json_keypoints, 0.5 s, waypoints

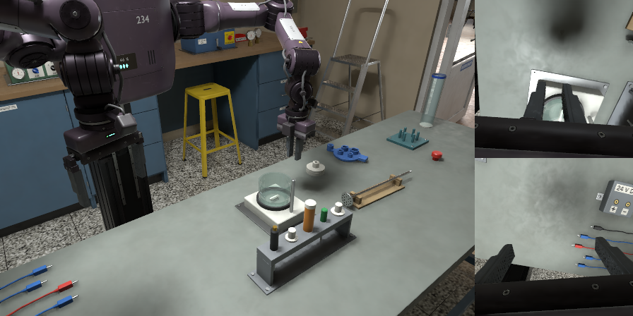R 405 -231 307, 0 0 -100, 12 -99 0, 110. L 403 341 143, 0 -1 -100, 100 -6 0, 21. Base. Camera 943 -444 650, -62 62 -48, 71 70 -2
{"right": {"points": [405.1, -230.8, 427.3, 396.6, -166.9, 307.1, 412.8, -295.9, 307.6]}, "left": {"points": [402.9, 341.9, 263.2, 424.0, 340.0, 143.3, 382.8, 342.6, 143.1]}, "base": [0.0, 0.0, 0.000]}

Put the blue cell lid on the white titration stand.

{"right": {"points": [405.4, -231.1, 427.1, 396.9, -167.1, 306.9, 413.1, -296.1, 307.4]}, "left": {"points": [378.6, 480.7, 243.5, 401.8, 482.0, 123.6, 355.6, 479.0, 123.5]}, "base": [-0.1, 0.0, 0.000]}
